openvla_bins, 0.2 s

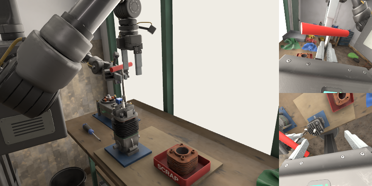R -28 -90 752, 6 94 33, 43 27 -86, 110. L -70 -66 858, 40 23 -89, -91 18 -36, 9. Base. Camera 565, -6 -94 -32

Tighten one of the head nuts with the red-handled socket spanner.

128 128 128 128 128 128 255 129 134 130 128 130 129 19 128 128 128
